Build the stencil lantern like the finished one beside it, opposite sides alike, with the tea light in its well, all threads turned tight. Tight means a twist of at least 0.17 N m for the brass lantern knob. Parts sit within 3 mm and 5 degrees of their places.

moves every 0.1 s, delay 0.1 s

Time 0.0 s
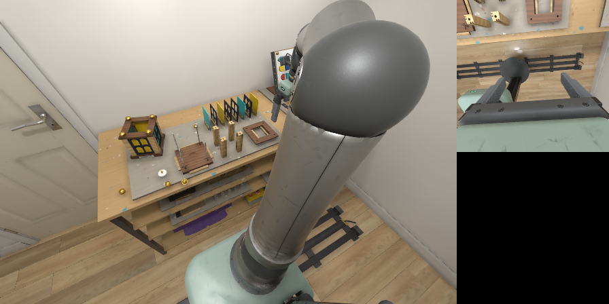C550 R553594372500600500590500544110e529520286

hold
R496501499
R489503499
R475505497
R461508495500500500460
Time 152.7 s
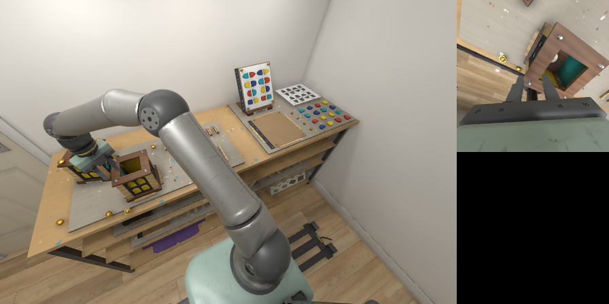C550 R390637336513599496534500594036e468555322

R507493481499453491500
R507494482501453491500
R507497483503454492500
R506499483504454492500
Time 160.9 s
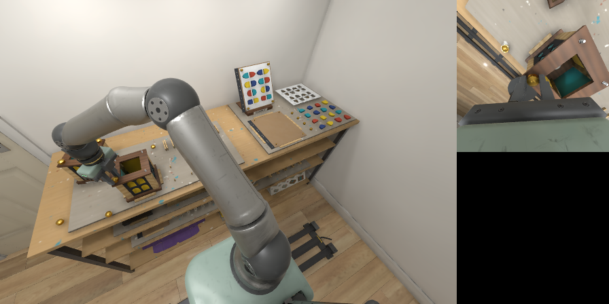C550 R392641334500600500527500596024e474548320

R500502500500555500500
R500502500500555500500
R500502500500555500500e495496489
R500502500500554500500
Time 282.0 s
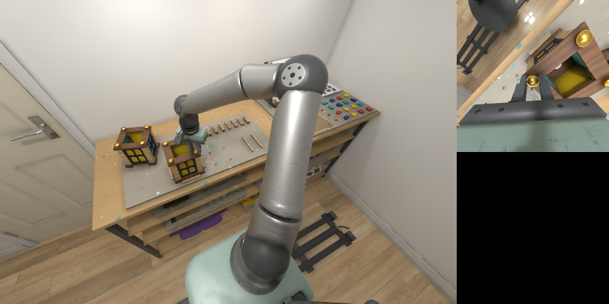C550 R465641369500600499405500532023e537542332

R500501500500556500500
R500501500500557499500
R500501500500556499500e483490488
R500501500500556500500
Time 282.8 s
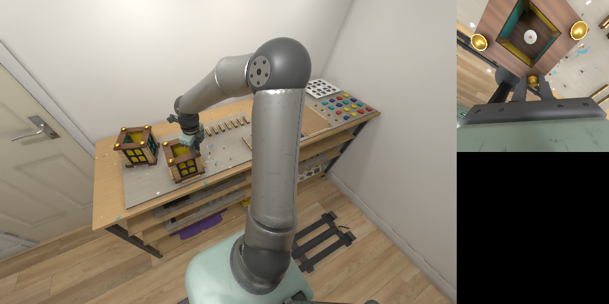C550 R465642369499600500554500584023e520531318

R500501500500556500500
R500501500500556500500
R500501500500556500500
R500501500500556500500
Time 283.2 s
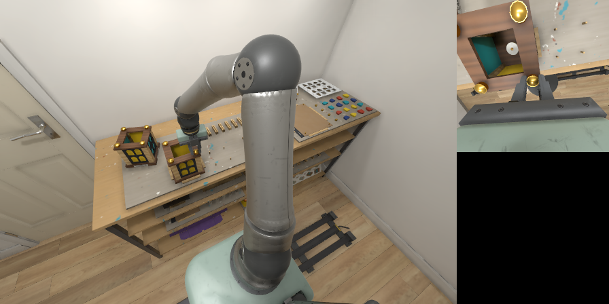C550 R465642369500600500597500524023e516530315

R500501500500556500500
R500501500500556500500
R500501500500556500500e492499496
R500501500500556500500
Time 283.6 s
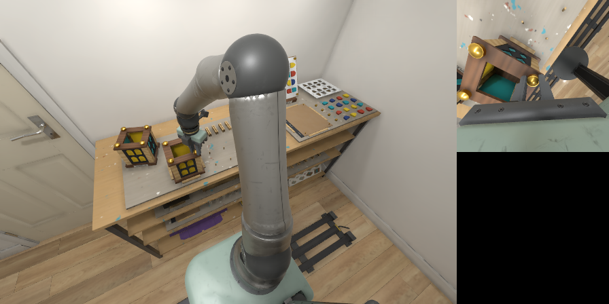C550 R465642369500600501582500443023e510529312

R500501500500556500500
R500501500500557500500
R500501500500553500500
R500501500500532500500
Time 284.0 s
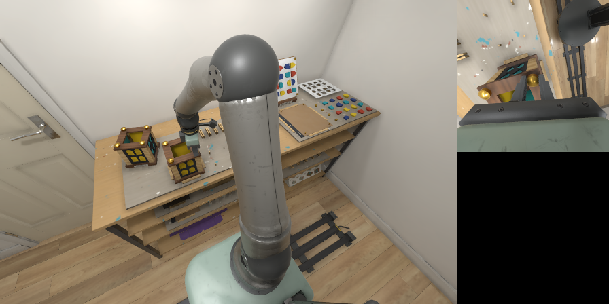C550 R465642369500600500510500401023e506529310

R500500500500511500510
R500500500500502500507
hold
hold
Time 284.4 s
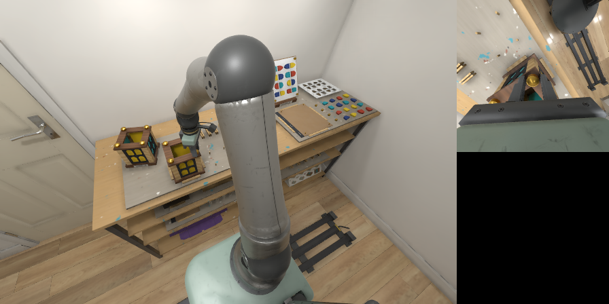C550 R465642369500600500491500400030e505529309

R500500500500496500500
R500501500500477500500
R500501500500456500500
R500500500500447500500e512501507
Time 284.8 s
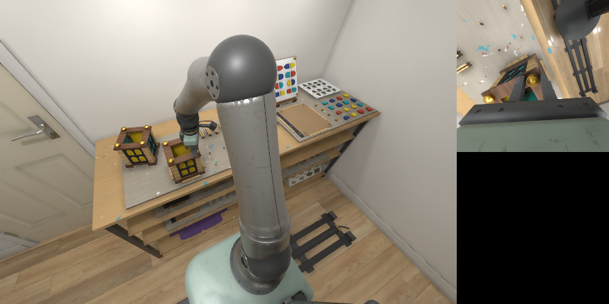C550 R465642369500600500516500401030e505529309

R500500500500446500500
R500500500500445500500
R499500500500445500500
R500500500499446500500
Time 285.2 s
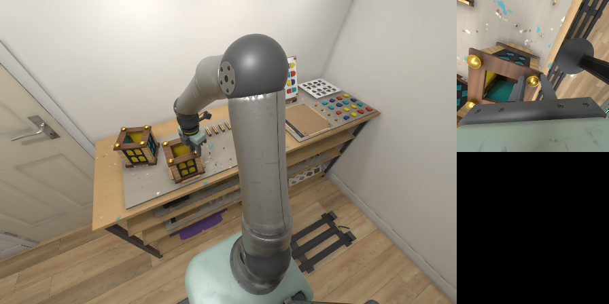C550 R465642369500600501589500454030e511529312

R501500500499446500500
R500500500500445500500
R500500500500445500500e513503508
R500500500500446500500
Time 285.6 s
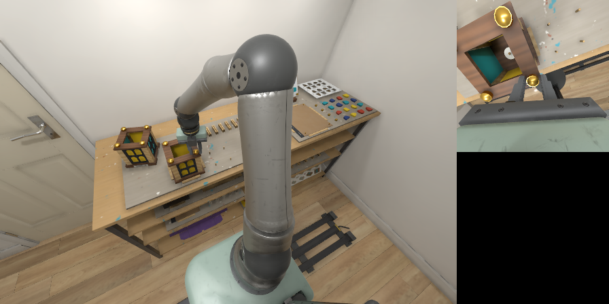C550 R465642369500600500597500525030e514530315

R500500500500446500500
R500500499500446500500
R500500500500445500500e515506511
R500500501500445500500
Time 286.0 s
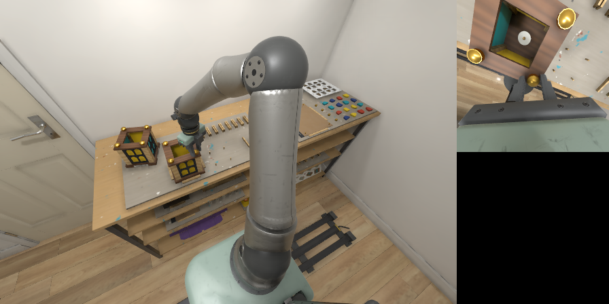C550 R465642369500600500547500588030e520531318

R500500500500446500500
R500500500500446500500
R500500500500446500500
R500500500500446500500e518512515
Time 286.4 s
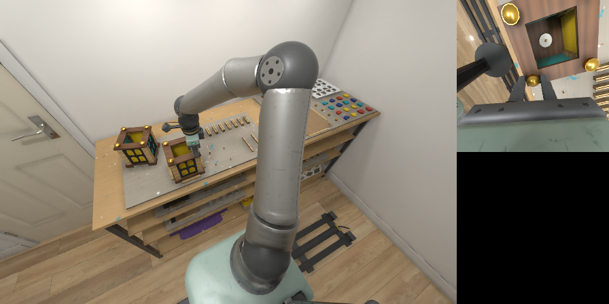C550 R465642369500600500457500590030e528535324

R500500500500446500500
R501501500500446500500
R500501500500446500500
R500500500500445500500
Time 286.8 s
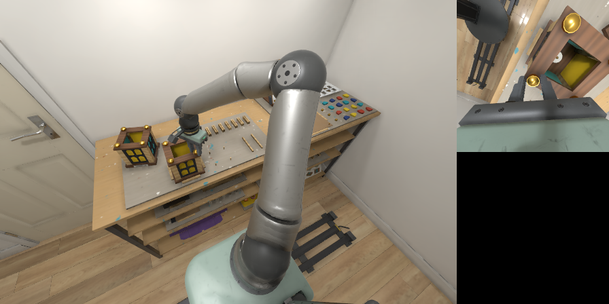C550 R465642369500600500404500529030e536541331

R500500500500445500500e518519517
R500500500500446500500
R500500500500450500500
R500500500500469500500
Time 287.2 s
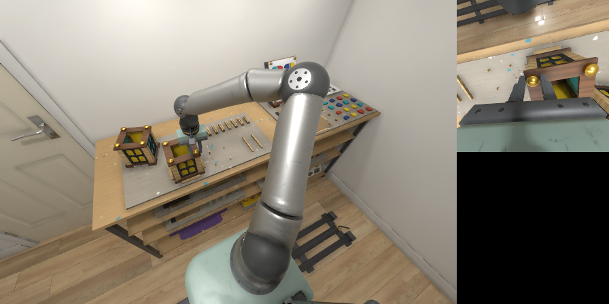C550 R465642369500600500409500459030e542547336

R500501500500489500487
hold
R500500500
hold
R500500500500500500493
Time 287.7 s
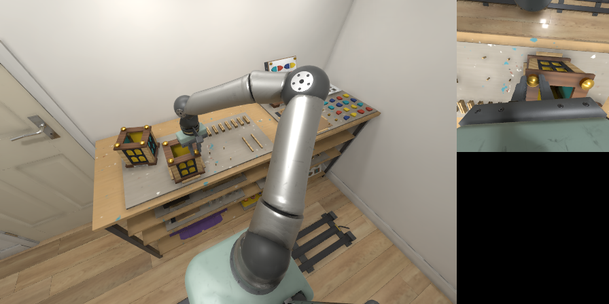C550 R465642369500600500418500443023e544550338

R500500500500500500504
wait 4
R500500500500523500500
R500500500500546500500
R500500500500554500500e485483486
R500500500500554500500
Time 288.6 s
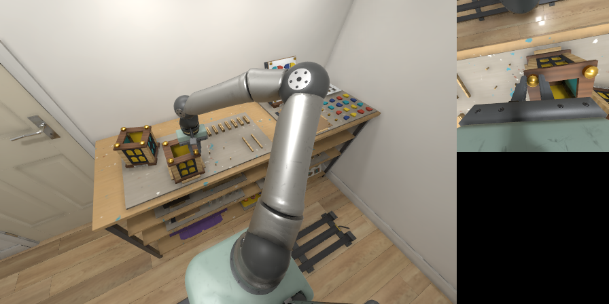C550 R465642369500600500401500484023e539545334

R500500500500554500500
R500500500500554500500
R500500500500554499500
R500500500500554499500e483488488
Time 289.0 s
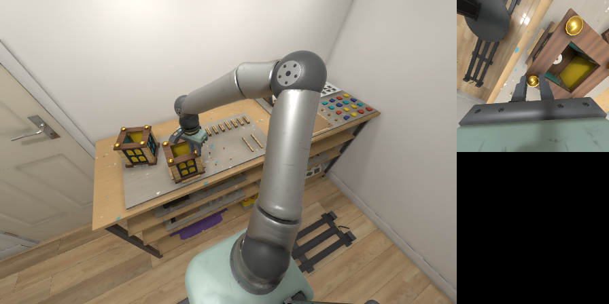C550 R465642369500600500421500561023e531538327

R500500500500554500500
R500500500500554500500
R500500500500554500500
R500500500500554500500
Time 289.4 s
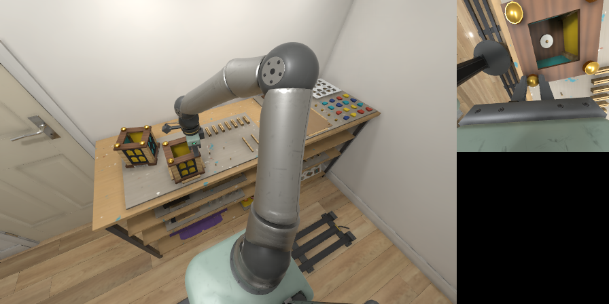C550 R465642369500600500492500600023e524533322

R500500500500554500500
R500500500500554500500e488496492
R500500500500554500500
R500500500500554500500
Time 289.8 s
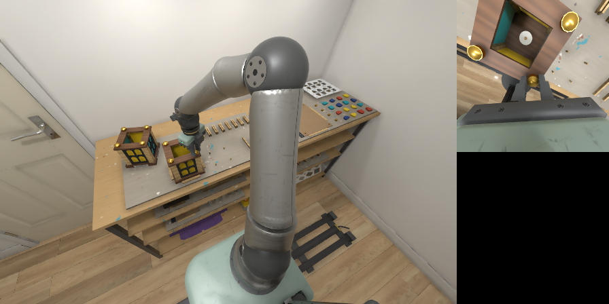C550 R465642369499600500568500574023e518531317

R500500500500554500500
R500500500500554500500
R500500500500554500500
R500500500500554500500
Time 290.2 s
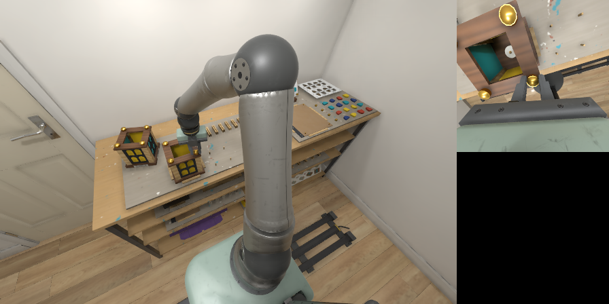C550 R465642369500600501599500511023e514530314

R500500500500554500500e492499496
R500500500500554500500
R500500500500554500500
R500500500500554500500
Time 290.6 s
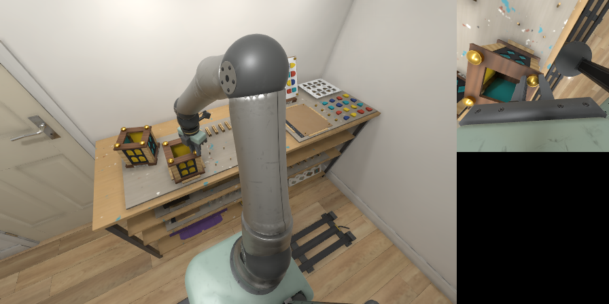C550 R465642369500600500568500427023e508529311

R500500500500554500500
R500500500500551500500
R500500500500532500500
R500500500500511500510
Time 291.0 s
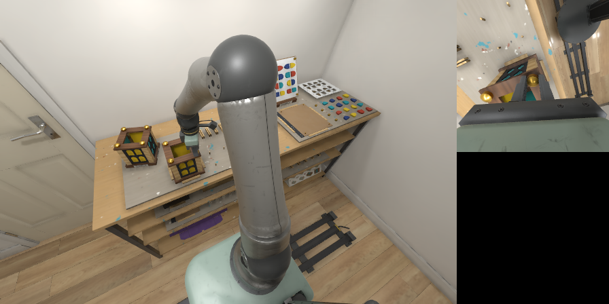C550 R465642369500600500505500400023e505529309

R500500500500501500507
hold
hold
R500500500500496500500
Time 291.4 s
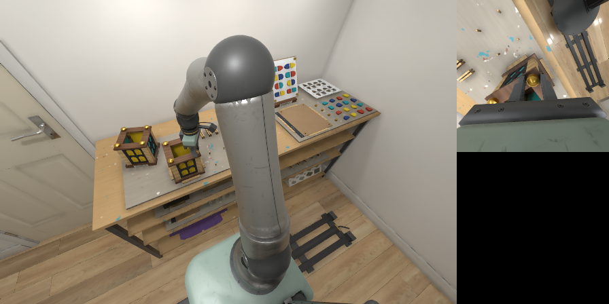C550 R465642369500600500495500400030e505529309

R500500500500477500500
R500500500500456500500
R500501500500446500500e512502507
R500501500500444500500
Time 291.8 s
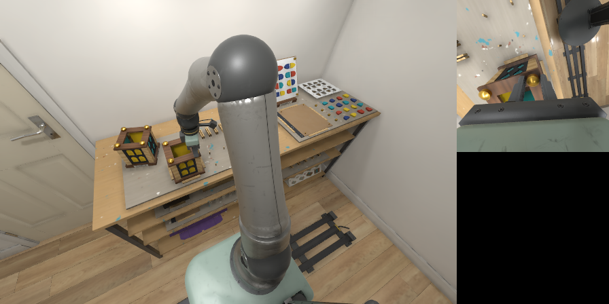C550 R465642369500600501539500408030e508529311

R500500500500445500500
R500499500500445500500
R500500500499444500500
R500500500499444500500
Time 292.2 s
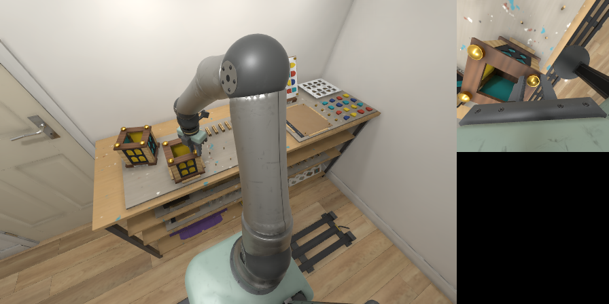C550 R465642369500600501595500469030e512529313

R500500500500445500500e513503509
R500500500500445500500
R500500500500445500500
R499500500500444500500
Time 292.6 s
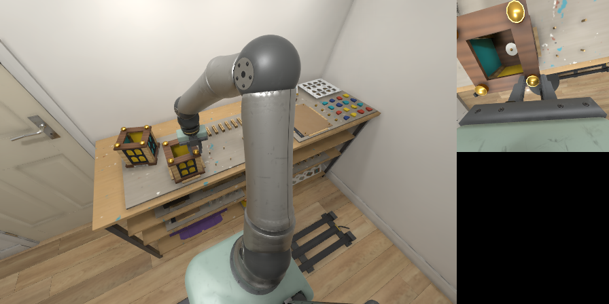C550 R465642369500600500586500550030e517531317

R500500500500444500500
R501500500500445500500e516506511
R500500500500445500500
R500500500500445500500
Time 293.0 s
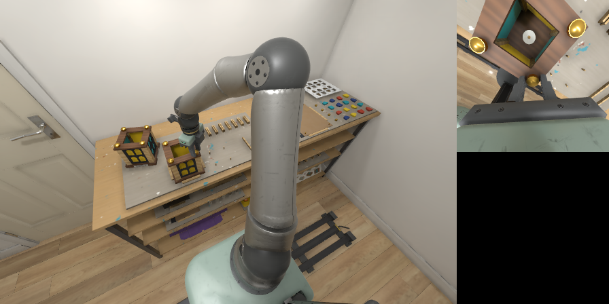C550 R465642369500600500530500596030e522533320

R500501500500445500500
R500500500500444500500
R500500500500444500500e519512515
R500500500500445500500
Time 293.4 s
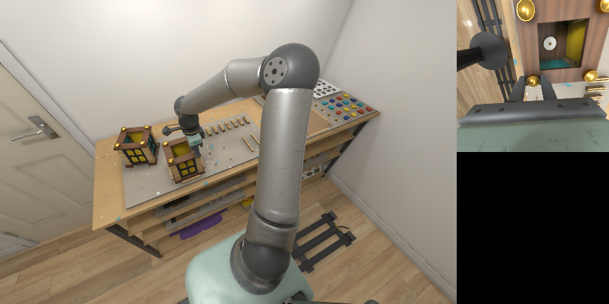C550 R465642369500600500448500585030e529536325

R500501500500445500500
R500500500500445500500
R500500500499445500500
R500500500500444500500e519521517
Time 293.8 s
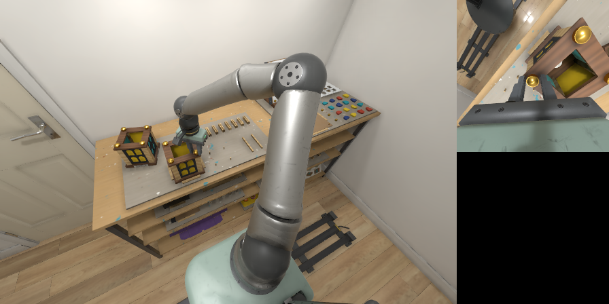C550 R465642369500600500402500518030e537542332

R500501500500444500500
R500500500500449500500
R500500500500469500500
R500500500500489500487
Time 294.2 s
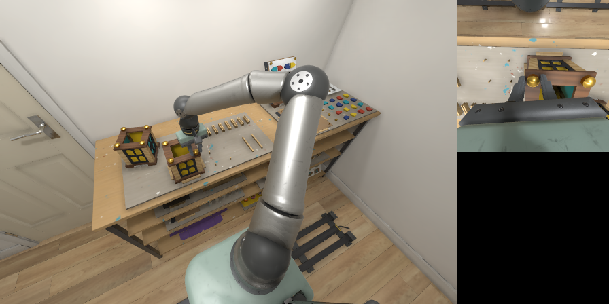C550 R465642369500600500424500435030e545552339

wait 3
R500500500500500500494
hold
hold
R500500500500524500500
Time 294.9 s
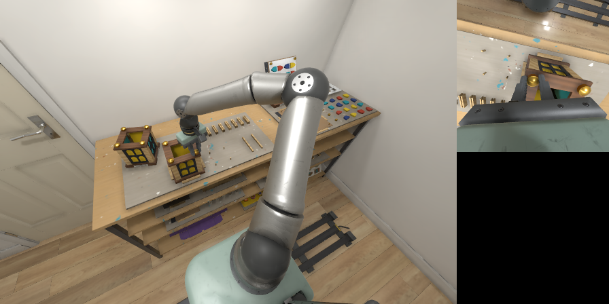C550 R466642369501600500427501432023e545552339

R500501500500547500500
R500501500500555500500
R500501500500556500500e485482486
R500501500500555500500
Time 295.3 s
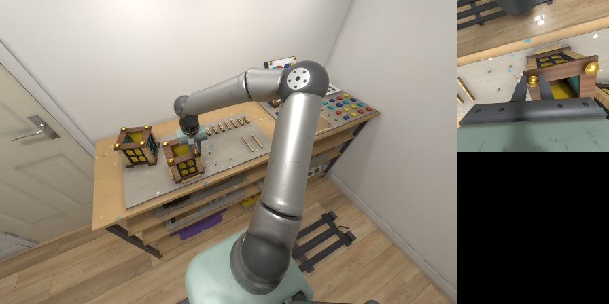C550 R465642369500600500402500481023e540546335

R500501500500555500500
R500501500500555500500
R500501500500555500500
R500501500500556499500
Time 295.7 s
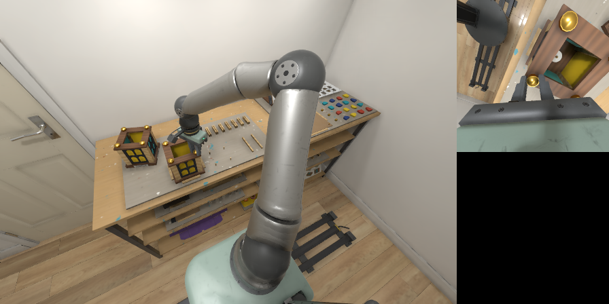C550 R465642369499600500428500569023e530537327

R500501500500556499500e484491488
R500501500500555499500
R500501500500555500500
R500501500500555500500
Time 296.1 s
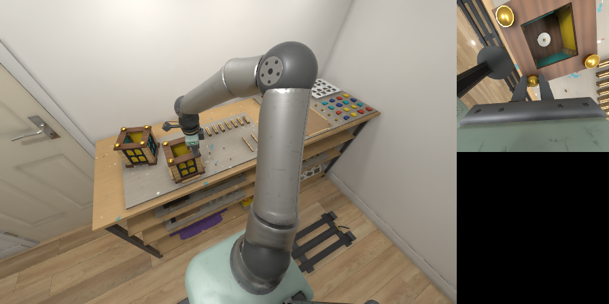C550 R465642369500600500493500600023e525534322

R500501500500555500500
R500501500500555500500
R500500500500555500500
R500500500500555500500e490497494
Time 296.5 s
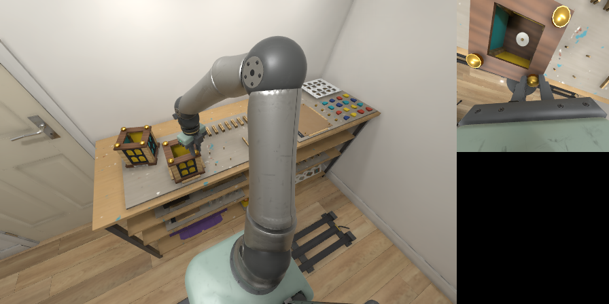C550 R465642369499600500577500564023e516531316

R500501500500555500500
R500501500500555500500
R500501500500556500500
R500500500500556500500
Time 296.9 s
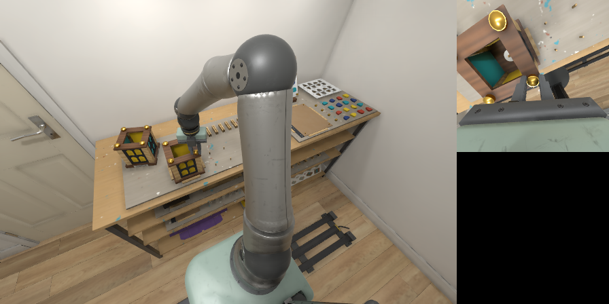C550 R465642369500600501599500485023e512529313

R500500500500555500500
R500500500500555500500
R500500500500555500500
R500501500500555500500e493500497
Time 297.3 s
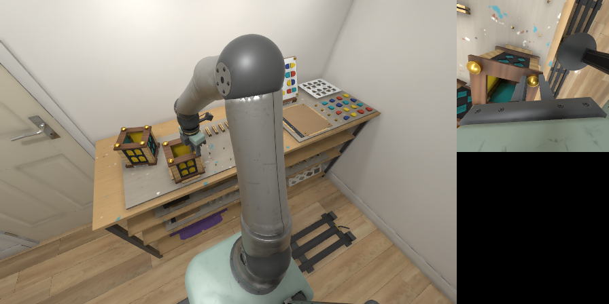C550 R465642369500600501554500416023e507529310

R500501500500552500500
R500500500500532500500
R500500500500511500510
R500500500500501500507
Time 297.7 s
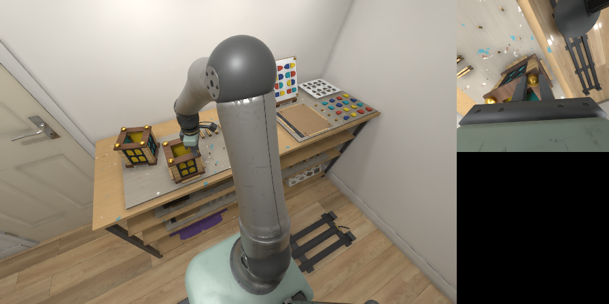C550 R466642369500600500497500400027e505529309

R499500500500496500500
R499501500500476500500
R500501500500455500500
R501500500500446500500
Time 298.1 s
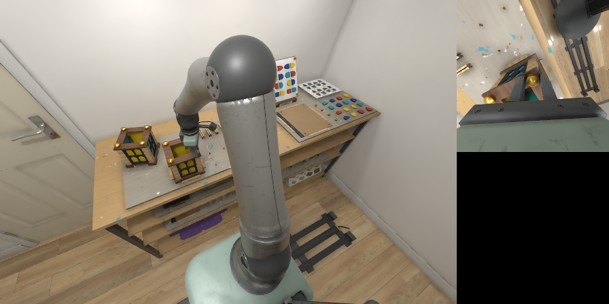C550 R465642369500600500512500401030e506529310

R500500500500445500500
R500500500499445500500
R500500500499445500500e513502508
R500500500500444500500
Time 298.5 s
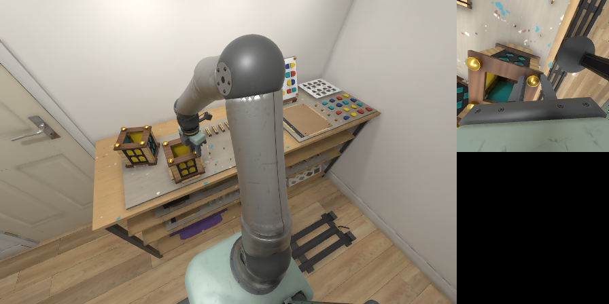C550 R465643369500600500582500442030e509529312

R500500500500444500500
R500500500500445500500
R500500500500445500500
R500500500500445500500e514504509
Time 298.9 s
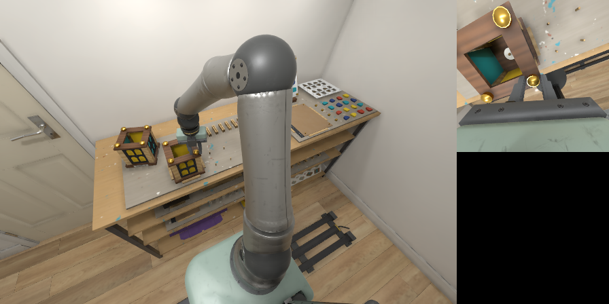C550 R465642369500600500594500533030e515530316

R500500500500445500500
R501500500500444500500
R500500500500444500500
R500500500500445500500e516507512
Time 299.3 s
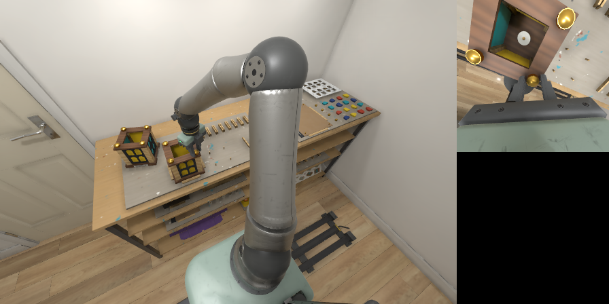C550 R465642369500600500538500593030e522532320

R500500500500445500500
R500500500500445500500
R500500500500445500500
R500501500500445500500e519513515
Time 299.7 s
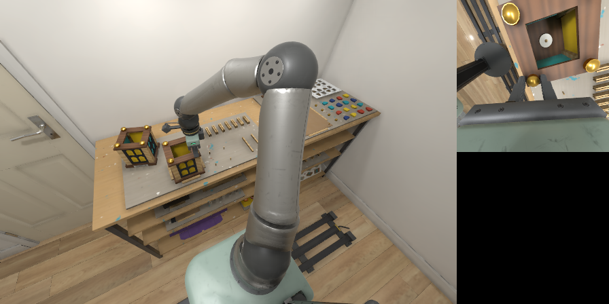C550 R465642369500600500466500594030e527535324

R500501500500445500500
R500500500500444500500
R500500500500444500500
R500500500500445500500
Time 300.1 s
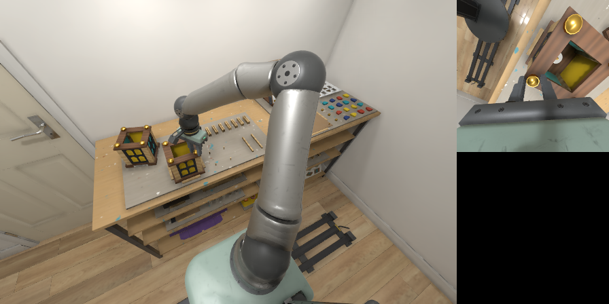C550 R465642369500600500407500536030e535541330

R500500500500445500500
R500500500500445500500e518521518
R500501500500448500500
R500501501500468500500
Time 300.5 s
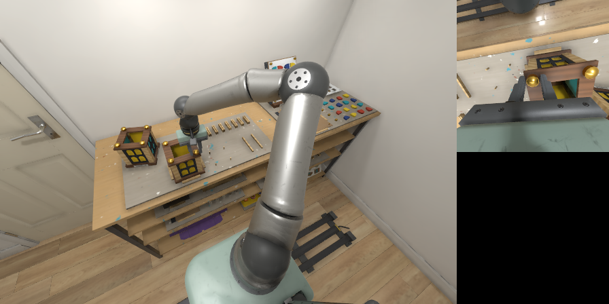C550 R465642369500600500411500454030e543549338

R499500499500489500487
hold
hold
R500500500
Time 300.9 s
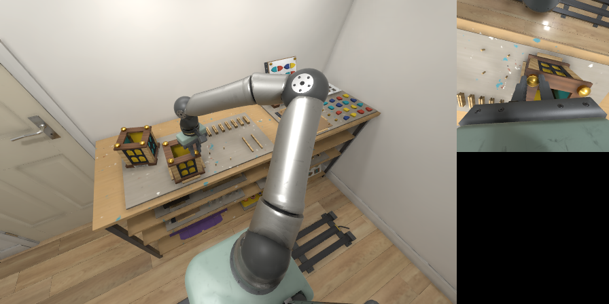C550 R465643369500600500428500431022e545552340

hold
R500500500500501500494
hold
hold
R500500500500522500500
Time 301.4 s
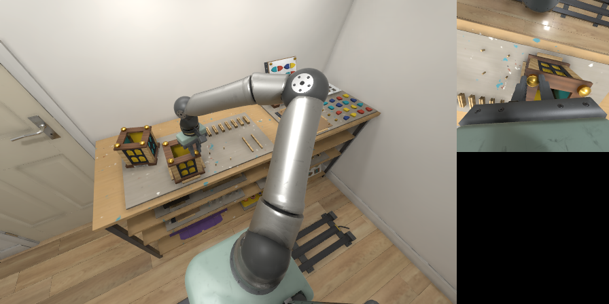C550 R465643369500600500427500431023e545552340

R500500500500545500500
R500500500500553500500
R500500500500553500500
R500500500500553500500e485485486
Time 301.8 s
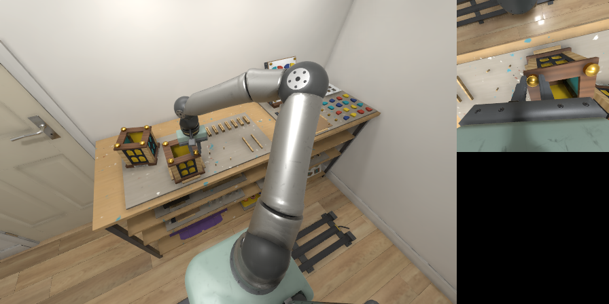C550 R465643369500600500402500478023e540546335

R500500500500554500500
R500500500500554500500
R500500500500553500500
R500500500500553500500
